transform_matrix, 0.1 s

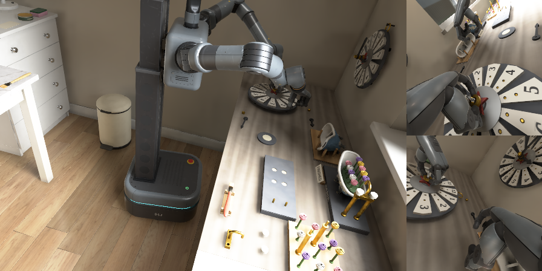R 594 -84 878, 1 0 -100, 82 57 0, 21, tips 17 20 108, 26 72 109, 6 44 75, -13 40 67. L 559 180 824, 1 0 -100, -58 82 0, 10, tips 18 -27 108, 25 -63 109, 6 -45 63, -13 -42 57. Base. Camera 118 -1282 1530, 5 80 -60, 99 5 15
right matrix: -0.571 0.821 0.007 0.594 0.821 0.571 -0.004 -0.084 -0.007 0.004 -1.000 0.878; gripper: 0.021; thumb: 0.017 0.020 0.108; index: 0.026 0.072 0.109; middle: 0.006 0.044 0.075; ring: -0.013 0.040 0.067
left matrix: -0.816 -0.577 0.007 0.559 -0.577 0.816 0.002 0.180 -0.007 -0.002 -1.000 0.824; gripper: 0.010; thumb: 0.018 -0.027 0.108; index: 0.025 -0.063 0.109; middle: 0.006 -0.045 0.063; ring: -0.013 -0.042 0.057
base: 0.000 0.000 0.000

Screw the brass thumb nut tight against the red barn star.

right matrix: -0.571 0.821 0.006 0.595 0.821 0.571 -0.004 -0.083 -0.007 0.003 -1.000 0.878; gripper: 0.022; index: 0.026 0.071 0.109; ring: -0.013 0.040 0.066
left matrix: -0.942 -0.337 0.008 0.560 -0.337 0.942 0.000 0.179 -0.007 -0.003 -1.000 0.823; gripper: 0.000; thumb: 0.018 -0.033 0.105; index: 0.024 -0.055 0.106; middle: 0.006 -0.044 0.063
